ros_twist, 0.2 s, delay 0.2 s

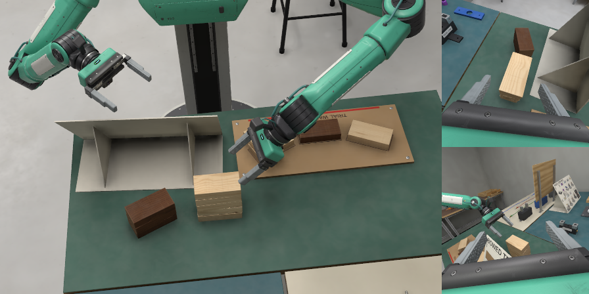R 507 -163 370, 66 73 -15, 74 -67 -4, 110. L 624 90 198, 15 -71 -69, -98 -19 -1, 90. Base. Camera 1594 70 1516, -62 -1 -79, 4 100 -5

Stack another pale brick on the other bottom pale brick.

right_twist: {linear: {x: 0.000, y: -0.002, z: 0.000}, angular: {x: 0.00, y: 0.00, z: 0.00}}
right_gripper: {position: 0.110}
left_twist: {linear: {x: 0.004, y: -0.029, z: -0.041}, angular: {x: -0.02, y: -0.01, z: -0.20}}
left_gripper: {position: 0.090}
cmd_vel: {linear: {x: 0.000, y: 0.000}, angular: {z: 0.00}}
